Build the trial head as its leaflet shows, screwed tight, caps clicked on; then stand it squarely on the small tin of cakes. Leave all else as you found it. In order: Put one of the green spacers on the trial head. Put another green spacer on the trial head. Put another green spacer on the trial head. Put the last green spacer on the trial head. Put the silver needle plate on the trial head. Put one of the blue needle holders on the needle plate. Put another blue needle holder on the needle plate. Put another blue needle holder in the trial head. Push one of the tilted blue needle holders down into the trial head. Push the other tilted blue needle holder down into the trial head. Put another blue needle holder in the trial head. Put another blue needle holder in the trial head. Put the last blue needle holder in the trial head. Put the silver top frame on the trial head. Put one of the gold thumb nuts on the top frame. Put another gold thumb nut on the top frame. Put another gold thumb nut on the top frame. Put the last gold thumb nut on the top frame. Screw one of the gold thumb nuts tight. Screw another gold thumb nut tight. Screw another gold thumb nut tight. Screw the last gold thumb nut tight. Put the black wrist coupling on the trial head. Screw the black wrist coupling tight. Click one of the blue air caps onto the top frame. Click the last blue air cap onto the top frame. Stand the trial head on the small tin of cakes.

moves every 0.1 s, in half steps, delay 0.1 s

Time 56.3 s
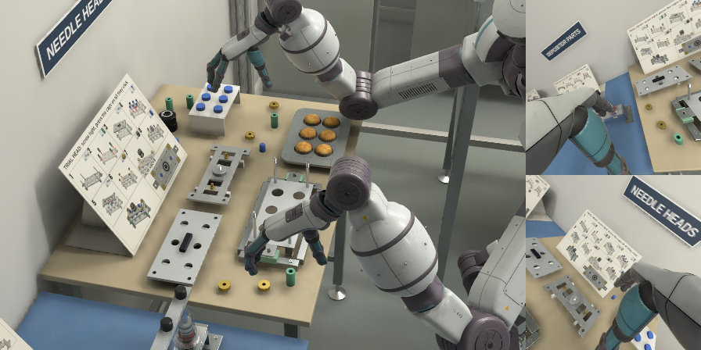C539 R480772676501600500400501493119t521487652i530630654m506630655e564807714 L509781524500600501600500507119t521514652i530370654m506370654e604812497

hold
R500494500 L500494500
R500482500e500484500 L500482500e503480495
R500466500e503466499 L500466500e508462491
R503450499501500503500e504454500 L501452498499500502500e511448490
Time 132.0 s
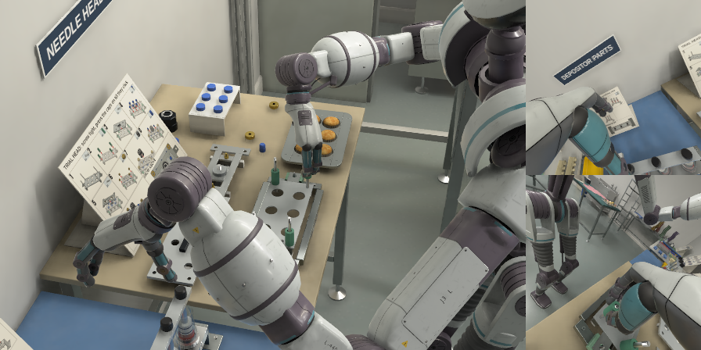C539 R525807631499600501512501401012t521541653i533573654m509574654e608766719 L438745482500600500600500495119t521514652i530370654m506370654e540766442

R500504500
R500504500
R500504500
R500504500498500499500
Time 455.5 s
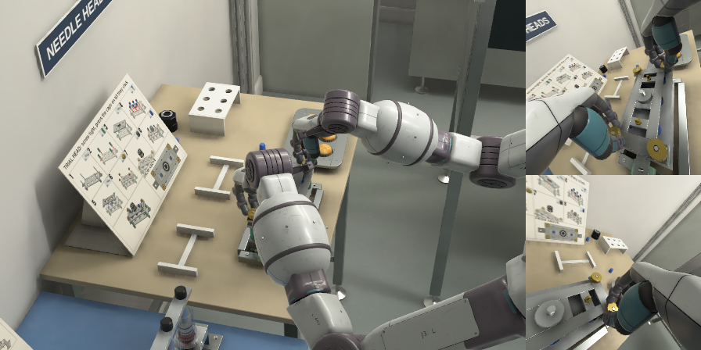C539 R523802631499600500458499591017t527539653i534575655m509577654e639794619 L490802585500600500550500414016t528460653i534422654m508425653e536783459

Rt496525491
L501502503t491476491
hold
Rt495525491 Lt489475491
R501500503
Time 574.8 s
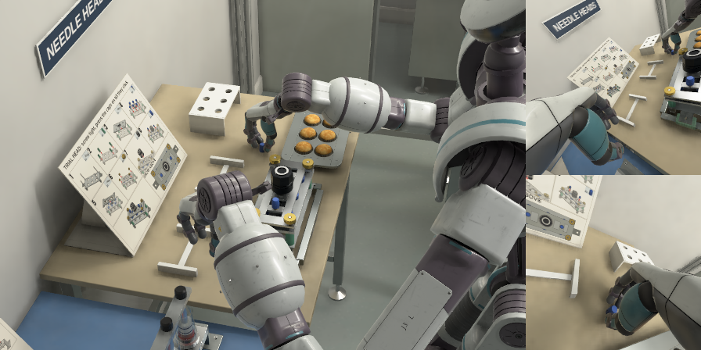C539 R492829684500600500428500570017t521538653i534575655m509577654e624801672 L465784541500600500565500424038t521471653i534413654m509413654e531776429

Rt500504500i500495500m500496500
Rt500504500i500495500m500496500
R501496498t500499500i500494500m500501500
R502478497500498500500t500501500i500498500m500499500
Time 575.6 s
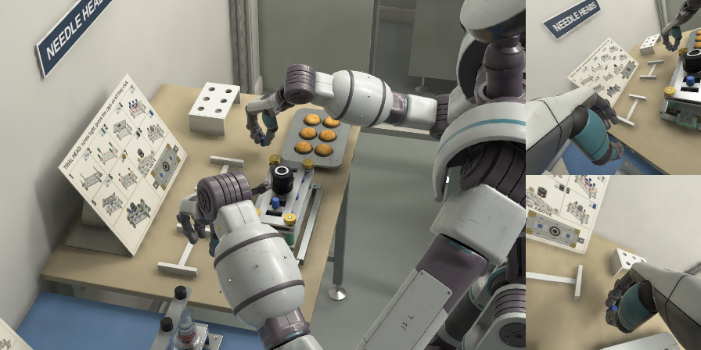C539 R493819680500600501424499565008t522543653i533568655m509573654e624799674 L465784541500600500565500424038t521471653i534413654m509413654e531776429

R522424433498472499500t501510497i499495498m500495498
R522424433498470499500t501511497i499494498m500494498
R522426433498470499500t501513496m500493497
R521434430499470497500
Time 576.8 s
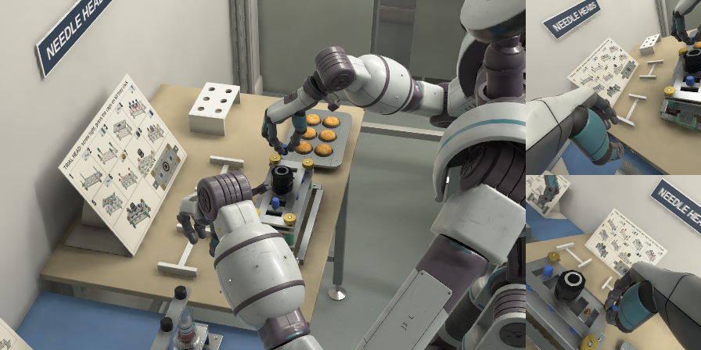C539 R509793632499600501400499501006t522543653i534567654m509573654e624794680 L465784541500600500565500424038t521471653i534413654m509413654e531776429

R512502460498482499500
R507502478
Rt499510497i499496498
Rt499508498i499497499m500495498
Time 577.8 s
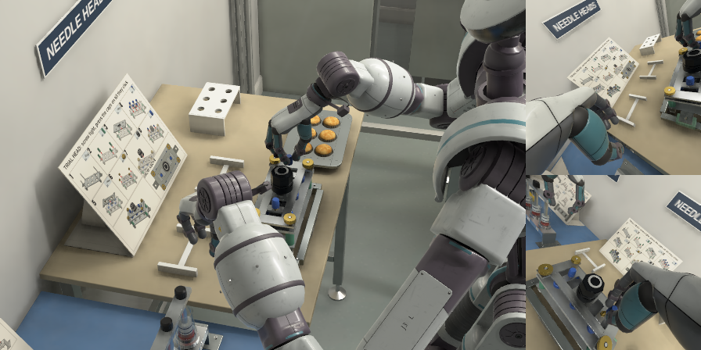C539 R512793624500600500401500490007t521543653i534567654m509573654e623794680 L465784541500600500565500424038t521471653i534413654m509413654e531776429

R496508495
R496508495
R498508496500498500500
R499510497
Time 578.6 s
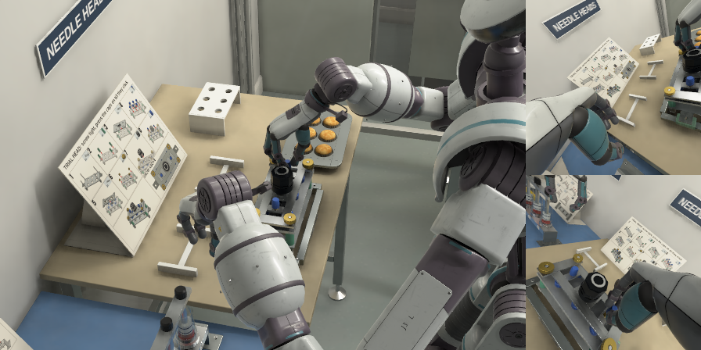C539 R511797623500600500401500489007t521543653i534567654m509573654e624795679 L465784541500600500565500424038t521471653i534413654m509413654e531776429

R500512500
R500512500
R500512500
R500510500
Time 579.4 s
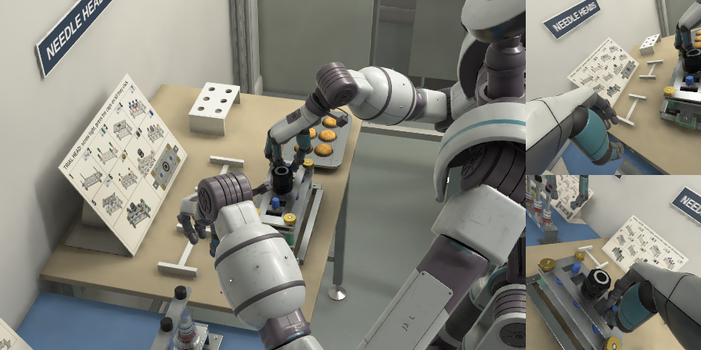C539 R511800623500600500401500489007t521543653i533567654m509573654e625796678 L465784541500600500565500424038t521471653i534413654m509413654e531776429

hold
hold
hold
Rt500508498i500498499m500496498
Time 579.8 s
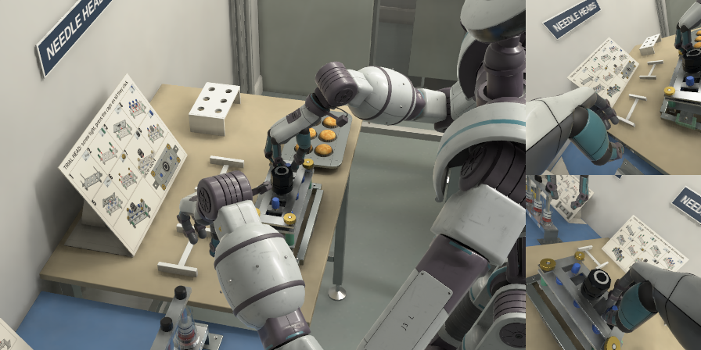C539 R511800623500600500401500489007t521543653i533567654m509572654e625796678 L465784541500600500565500424038t521471653i534413654m509413654e531776429

Rt500501500i500499500m500499500
Rt500499500i500501500m500501500
hold
Rt500500499i500501500m500501500
Rt500499500i500502500m500501500
Rt500496500i500505500m500504500
Rt500492500i501514501m500508500
Rt500490500i500515500m500510500
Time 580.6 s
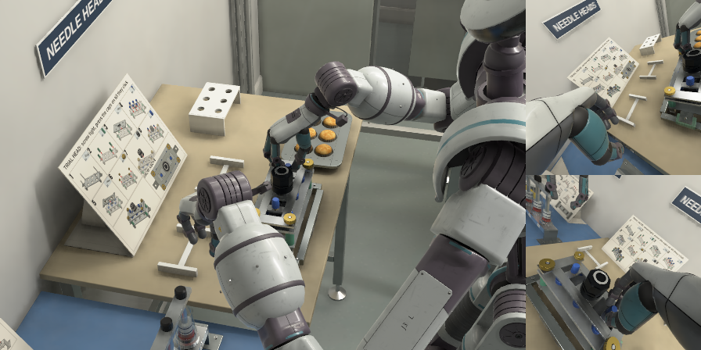C539 R511800623500600500401500489015t521538653i534572654m509576654e625796678 L465784541500600500565500424038t521471653i534413654m509413654e531776429

Rt500495500i500510500m500506500
hold
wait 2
R500498500
R500494500
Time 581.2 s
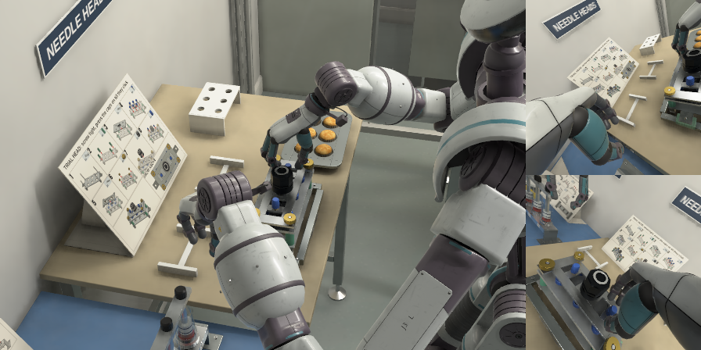C539 R511800623500600500401500489032t521532653i534584654m509584654e625796678 L465784541500600500565500424038t521471653i534413654m509413654e531776429

R500494500
R500488500
R501470498
R501450498
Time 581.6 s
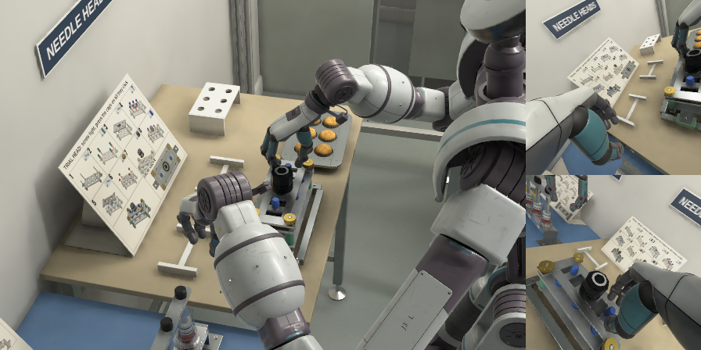C539 R511797623500600500401500489032t521532653i534584654m509584654e624795679 L465784541500600500565500424038t521471653i534413654m509413654e531776429

R500434500
R500430500
R500440500
R500460500 L500500500
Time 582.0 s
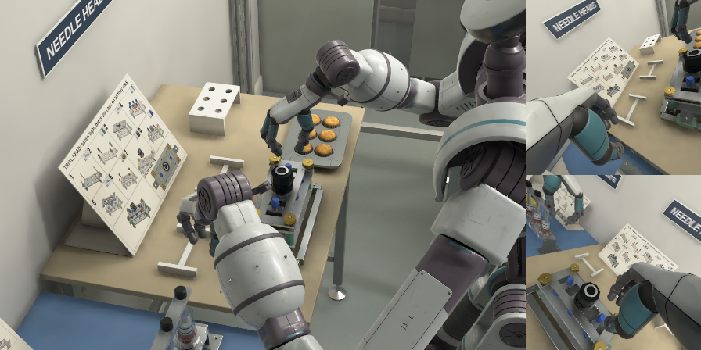C539 R511783623500600500401500489032t521532653i534584654m509584654e616792681 L465784541500600500565500424038t521471653i534413654m509413654e531776429

R500482500
hold
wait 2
B499501499
B495505497
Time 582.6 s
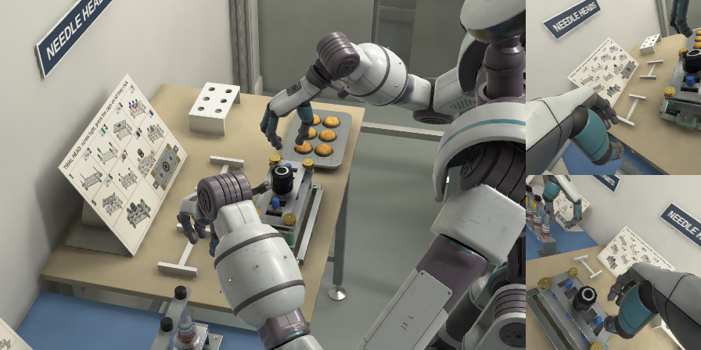C539 R511780623500600500401500489032t521532653i534584654m509584654e612791682 L465784541500600500565500424038t521471653i534413654m509413654e530776429

B488511494
B481518490
B475524487
B471529484
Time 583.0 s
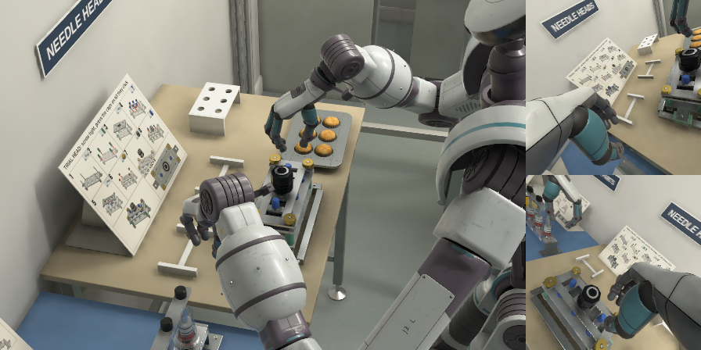C539 R515780621500600500400500491032t521532653i534584654m509584654e618791676 L467784539501600500564499423038t521471653i534413654m509413654e531776425

B467532482
B465534481
B465535480
B466534481
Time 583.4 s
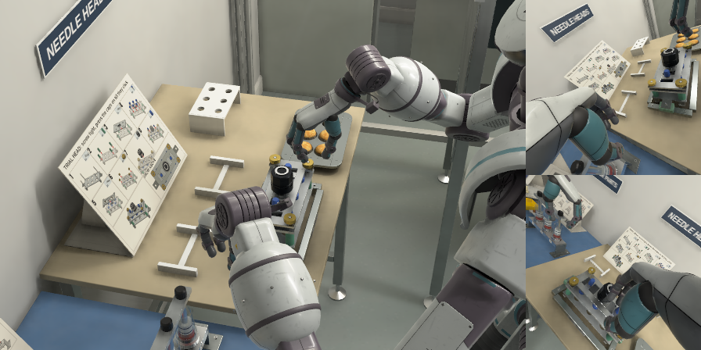C539 R529780608500600500400500496032t521532653i534584654m509584654e634791659 L477784529500600500560500420038t521471653i534413654m509413654e534776413

B467532482
B470529484
B475524486
B482518490
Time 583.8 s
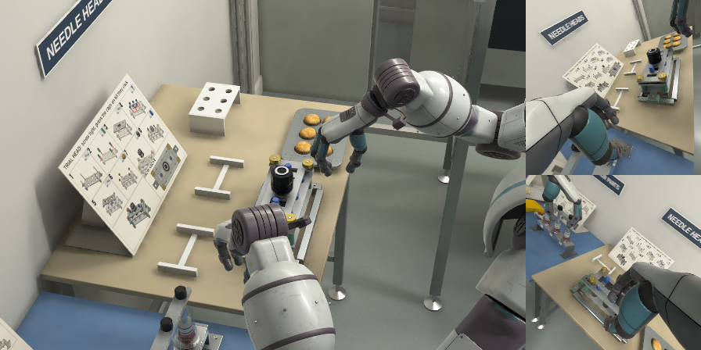C539 R542779595500600500400500502032t521532653i534584654m509584654e649791640 L486784519500600500556500417038t521471653i534413654m509413654e537776400

B488512493
hold
hold
hold
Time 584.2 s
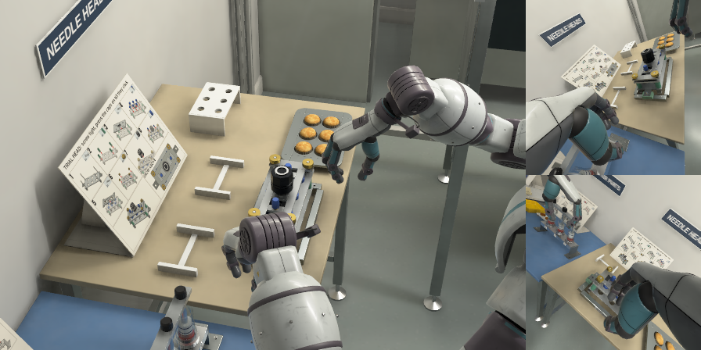C539 R547779589500600501400500504032t521532653i534584654m509584654e656791633 L489784515500600500554500416038t521471653i534413654m509413654e537776395

hold
hold
hold
R482498505t500497500i500503500m500503500
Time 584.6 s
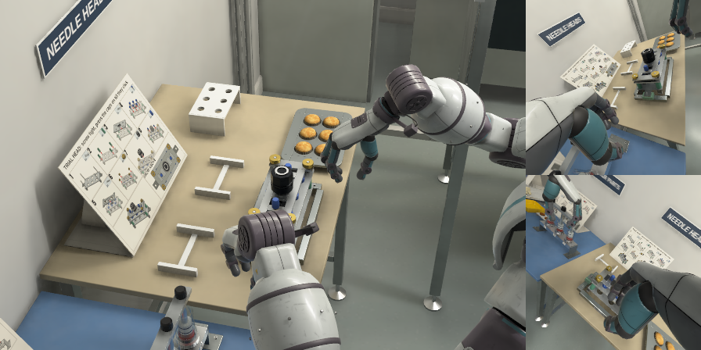C539 R546780590500600500400500504032t521532653i534584654m509584654e655791633 L489784516500600500554500416038t521471653i534413654m509413654e537776395

R460500517t500494500i500506500m500507500
R441500529t500491500i500509500m500510500
R428498534t500489500i500510500m500511500
R418496535500502500500t500489500i500511500m500511500
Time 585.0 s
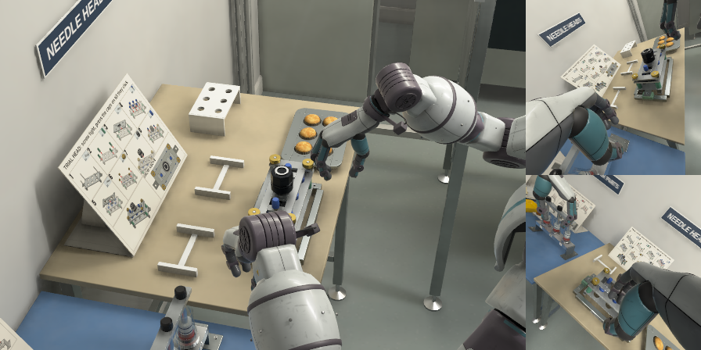C539 R539779593500600500400500504043t521526653i534590654m509590654e649790633 L489784516500600500554500416038t521471653i534413654m509413654e537776395

R415494536t500490500i500510500m500509500
R414494537
R415496536
R423502534
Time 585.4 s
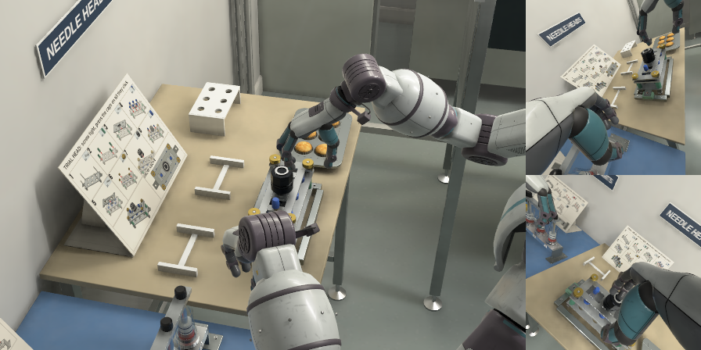C539 R521778601501600500400501505068t521514653i534602654m509602654e635787633 L489784516500600500554500416038t521471653i534413654m509413654e537776395

R437508528501502503500
R463520517
R487526506
R500520500
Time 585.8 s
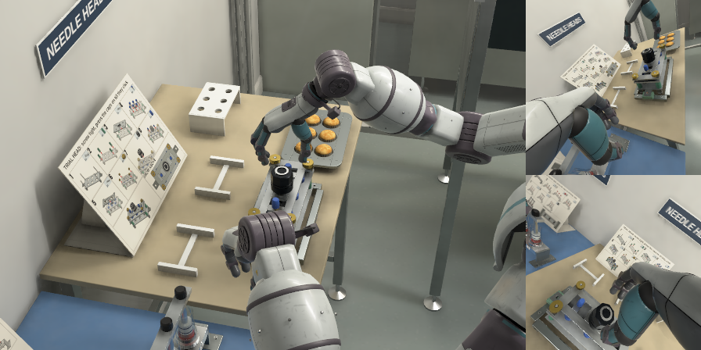C539 R507780607501600500400501506069t521513653i534603654m509603654e627785631 L489784516500600500554500416038t521471653i534413654m509413654e537776395

R500506500
hold
hold
R500502500
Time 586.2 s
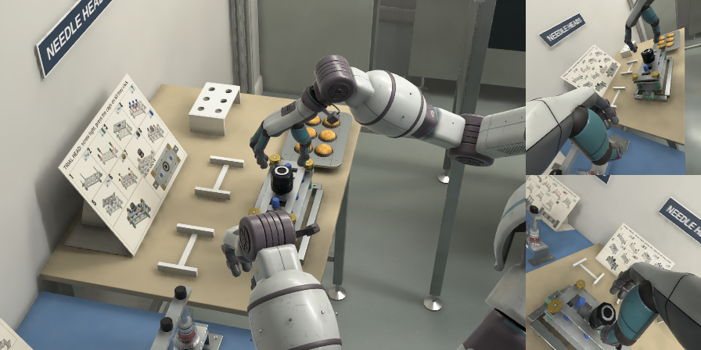C539 R507783607500600500400500506069t521513653i534603654m509603654e628786631 L489784516500600500554500416038t521471653i534413654m509413654e537776395

hold
hold
hold
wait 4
R499524502
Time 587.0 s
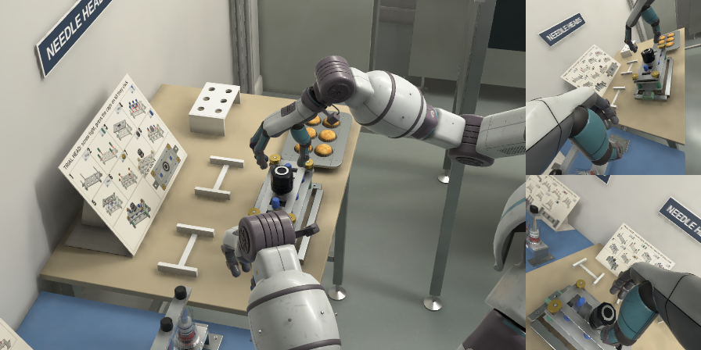C539 R507783607500600500400500506069t521513653i534603654m509603654e628786631 L489784516500600500554500416038t521471653i534413654m509413654e537776395

R498546503t500504500i500498500m500499500
R498552503t500507500i500494500m500495500
R498540503t500510500i500491500m500492500
R499524502t500511500i500489500m500490500
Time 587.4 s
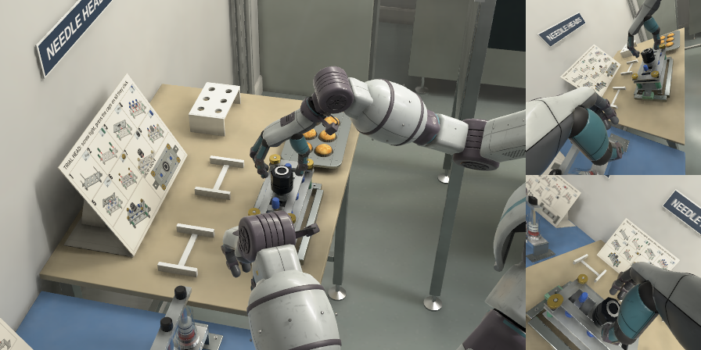C539 R507791608500600500400500506064t521516653i534601654m509601654e631789629 L489784516500600500554500416038t521471653i534413654m509413654e537776395

R500510500t500510500i500489500m500489500
Rt500497500i500489500m500489500
Rt500503499i499499500m500500499
Rt501514497i499495499m500497498
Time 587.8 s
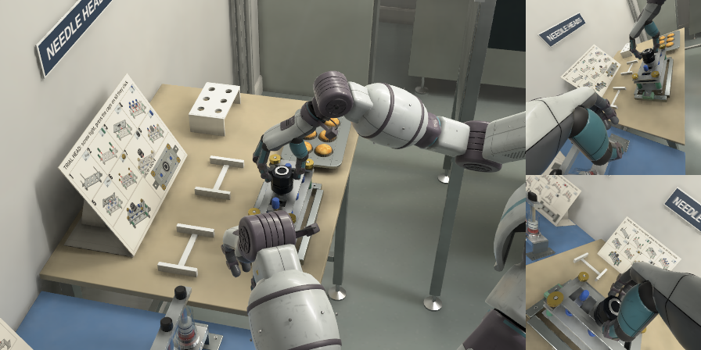C539 R507794608500600500400500506048t521522654i534591655m509590655e632790629 L489784516500600500554500416038t521471653i534413654m509413654e537776395

Rt502527494i498492498m500494497
Rt503528494i499489497m500491497
Rt502528494i498486497m500488497
hold
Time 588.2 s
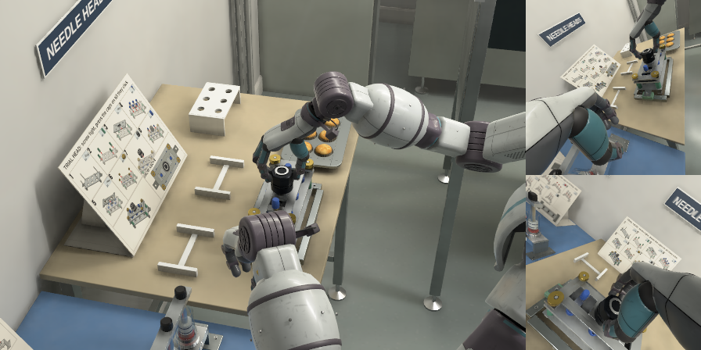C539 R507794608500600500400500506046t521525653i534591654m509590654e632790629 L489784516500600500554500416038t521471653i534413654m509413654e537776395

hold
R500498500
R500496500
R500492500
R498486499
R498478499
R500474500
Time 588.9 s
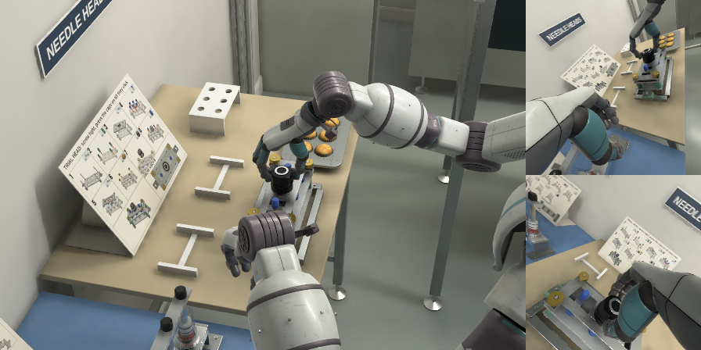C539 R507794608500600500400500506046t521525653i534591655m509590654e632790629 L489784516500600500554500416038t521471653i534413654m509413654e537776395

R501474498
hold
hold
R504472498
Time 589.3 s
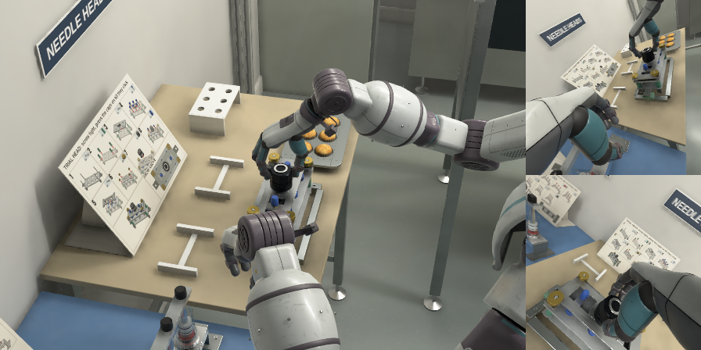C539 R506792608500600500400500506046t521525653i534592655m509591655e631789629 L488784516500600500554500416038t521471653i534413654m509413654e537776395

hold
hold
hold
hold
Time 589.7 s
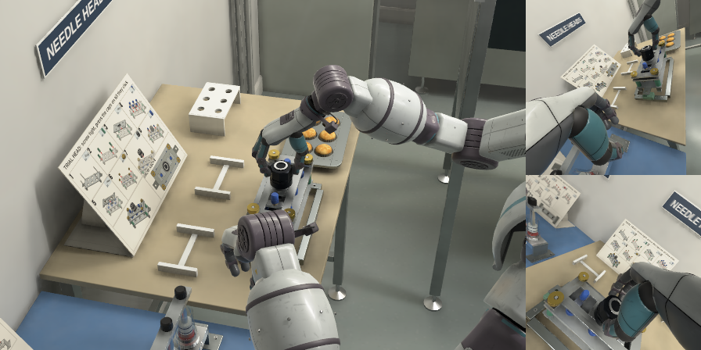C539 R506790608500600500400500506046t521525653i534592655m509591655e631788630 L488784516500600500554500416038t521471653i534413654m509413654e537776395

R501486498
hold
hold
hold
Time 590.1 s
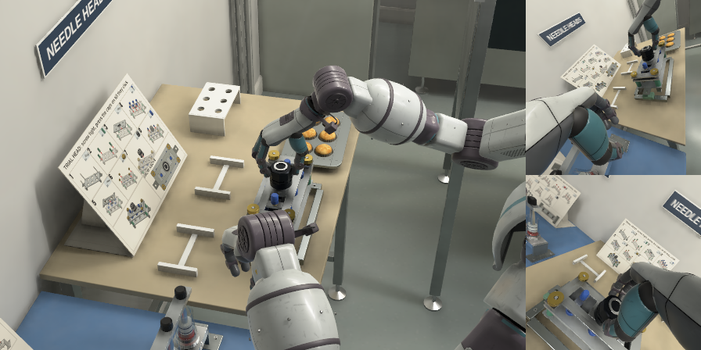C539 R506790608500600500400500506046t521525653i534592655m509591655e631788630 L489784516500600500554500416038t521471653i534413654m509413654e537776395

hold
hold
R504484498
R504482498
R501478498
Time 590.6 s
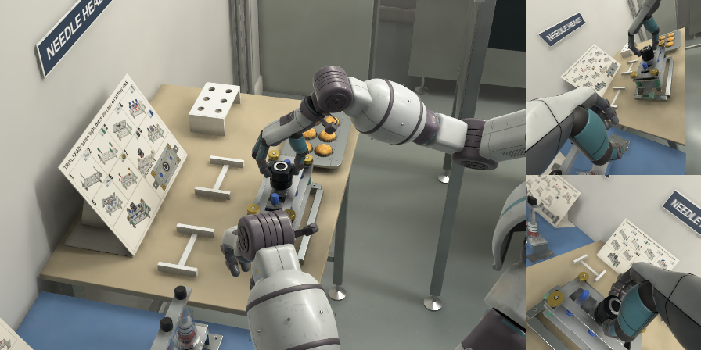C539 R506790608500600500400500506046t521525653i534592655m509591655e631788630 L489784516500600500554500416038t521471653i534413654m509413654e537776395

R501474498
R502470497
R504466498
R504456498
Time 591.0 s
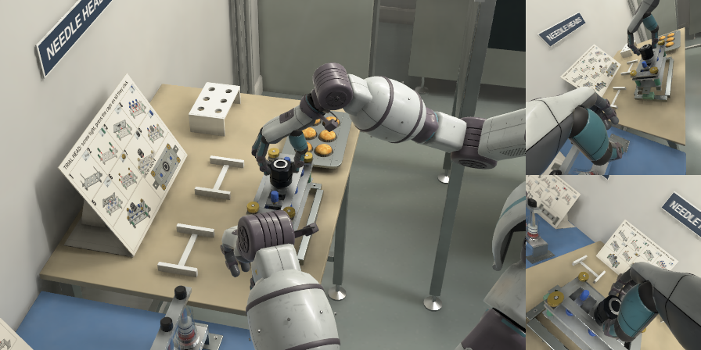C539 R506788608500600500400500506046t521525653i534592655m509591655e630788630 L488784516500600500554500416038t521471653i534413654m509413654e537776395

R503444499
R505438510
R509444527
R515460555500498500500
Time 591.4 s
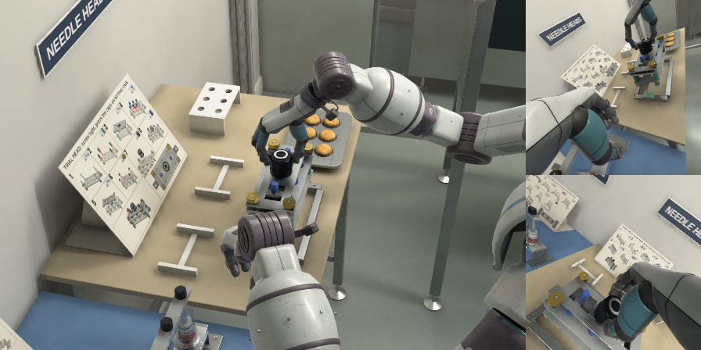C539 R506781608500600500400500506046t521525653i534592655m509591655e627784632 L489784516500600500554500416038t521471653i534413654m509413654e537776395

R519478577
R523488589
R523488589e536490521
R521486585e533488519
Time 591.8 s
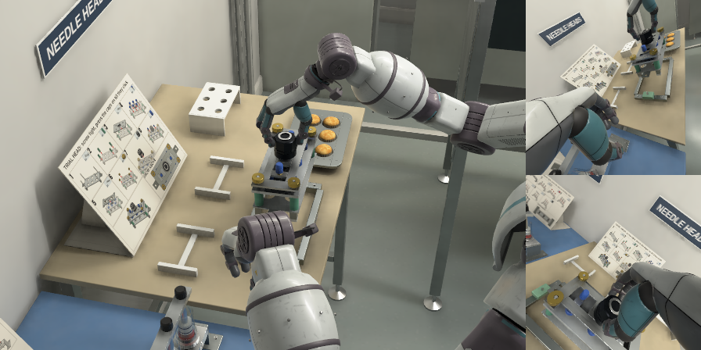C539 R510777624500600500400500505046t522525653i534592655m509591655e632780637 L489784516501600500554500416038t521471653i534413654m509413654e537776395

R521484582e531482522
R521482582e528480523
R522486583500498500500e526480522
R521486585e524480522
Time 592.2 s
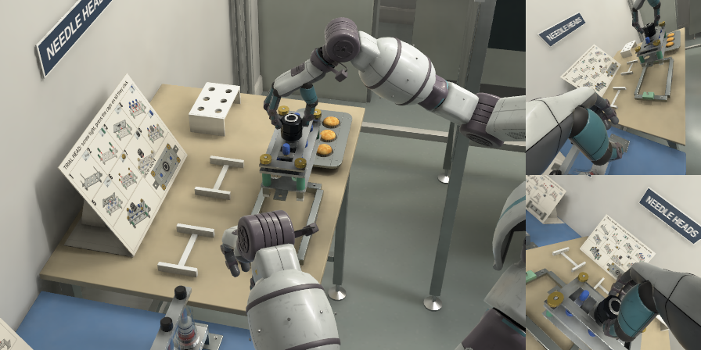C539 R514777643500600500400500505046t521525653i534592655m509591655e639778641 L489784516501600500554500416038t521471653i534413654m509413654e537776395

R523486586e522478521
R521484585e519478519
R521482582503500499500e514476519
R521484582e511476516
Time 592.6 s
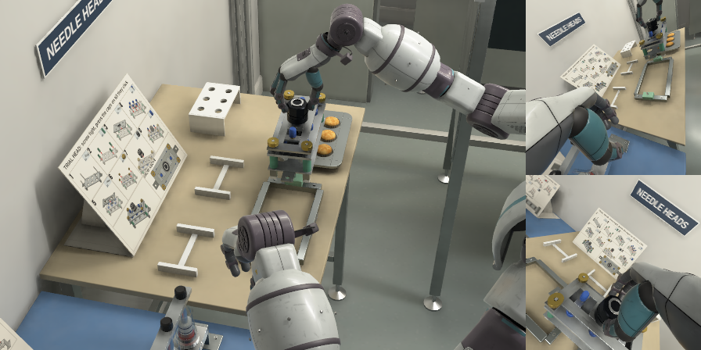C539 R517778660500600499400500504046t521525653i534592655m509591655e643774645 L489784516501600500554500416038t521471653i534413654m509413654e537776395

R520484580e509478515
R519482574502500501500e506478516
R518486564e504480512
R515486550e501484510
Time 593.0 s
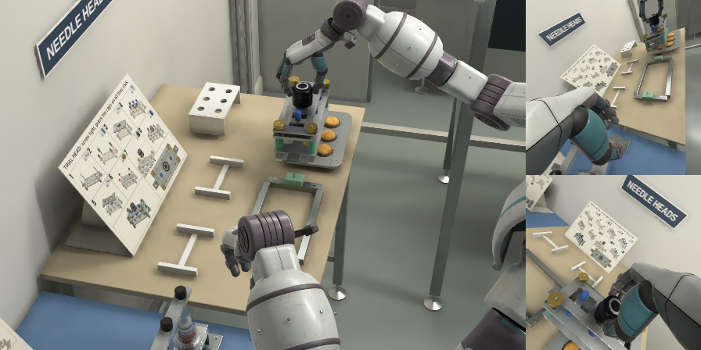C539 R521777680500600500400500503046t521525653i534592655m509591655e645769649 L489784516501600500554500416038t521471653i534413654m509413654e537776395

R511480535e499484509
R505482515e500490504
Re501494503
hold
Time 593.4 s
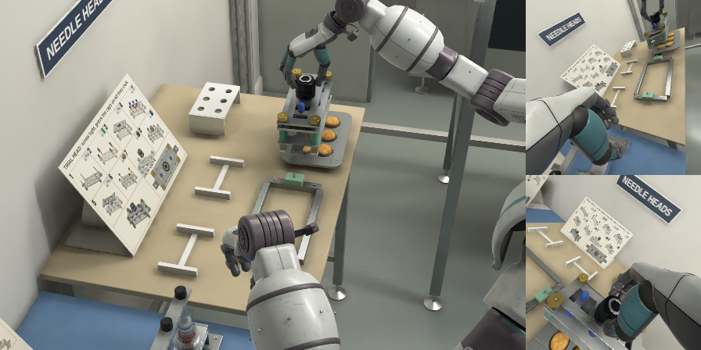C539 R523778689500600500400500503046t521525653i534592655m509591655e645767650 L489784516500600500554500416038t521471653i534413654m509413654e537776395

R503482495
R504482498500498500500
hold
hold
